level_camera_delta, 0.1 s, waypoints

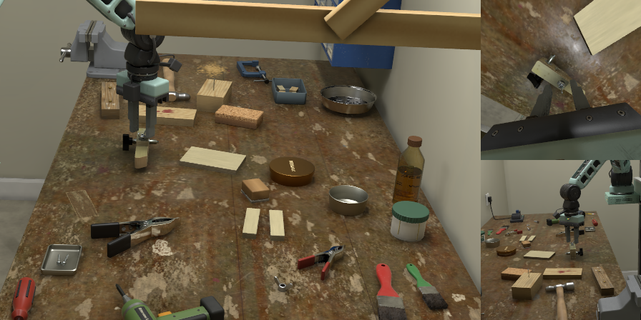R -174 678 1620, 0 100 0, 81 0 -58, 36. Camera 1651, 2 41 91, 100 -6 0

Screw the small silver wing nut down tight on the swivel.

R500497500500392500500
